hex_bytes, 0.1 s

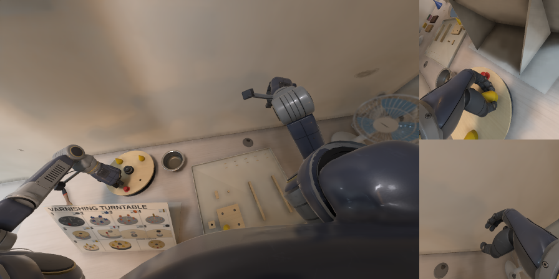R 229 364 421, 13 91 40, 27 -42 87, 36, tips 15 21 124, 23 72 125, 7 72 125, -10 40 66, -22 39 59. L -472 702 196, -22 97 7, -92 -23 33, 22, tips 15 -26 124, 24 -62 126, 7 -63 125, -10 -43 56, -22 -42 51. Base. Head -17 57. Camera 786, 0 84 54, 100 0 0

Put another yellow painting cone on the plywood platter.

800800800800800800A0D8008008008008008008008008008008008008008008008017F880683E809800ECE800800800800800800800800800800800800800800800800800800800800
